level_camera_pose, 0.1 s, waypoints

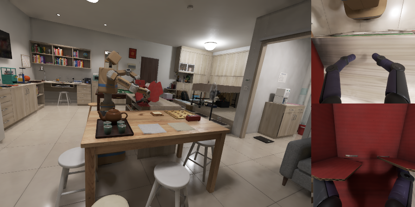R -161 369 1797, -30 57 76, 93 0 37, 126, tips 0 -87 138, 0 86 139. L -239 325 1993, 6 99 -15, -36 16 92, 41, tips 0 31 145, 0 -27 145. Base. Camera 386, 2 19 98, 100 -9 0
R460592699470557576593500537126t500500500i500500500 L440581748506599485464516592041t500500500i500500500 B500500500

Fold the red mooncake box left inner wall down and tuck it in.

R460592699470557576593499537126 L440583748505599490463511592044t500501502i500498501
